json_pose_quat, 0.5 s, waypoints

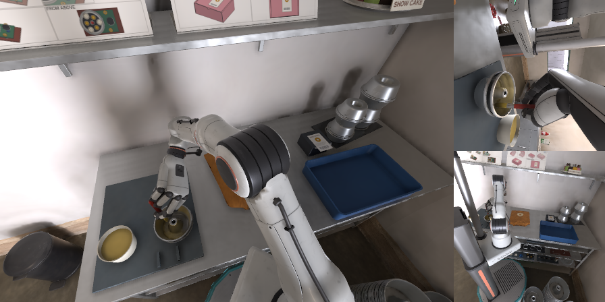R 140 515 1018, -66 34 -67, -56 -82 14, 7, tips 21 50 176, 33 79 178, 9 79 179, -14 61 79, -31 59 72. Base. Head 26 50. Camera 10 193 1645, 58 28 -77, 44 -90 0
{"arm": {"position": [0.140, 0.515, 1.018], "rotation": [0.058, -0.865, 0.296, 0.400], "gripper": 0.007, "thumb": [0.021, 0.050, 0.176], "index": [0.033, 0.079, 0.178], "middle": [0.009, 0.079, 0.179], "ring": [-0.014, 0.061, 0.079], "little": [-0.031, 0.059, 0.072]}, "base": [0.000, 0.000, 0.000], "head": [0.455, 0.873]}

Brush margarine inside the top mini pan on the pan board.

{"arm": {"position": [0.142, 0.521, 1.054], "rotation": [0.061, -0.866, 0.296, 0.399], "gripper": 0.000, "thumb": [0.025, 0.075, 0.168], "index": [0.030, 0.063, 0.172], "middle": [0.008, 0.070, 0.175], "little": [-0.030, 0.059, 0.072]}}
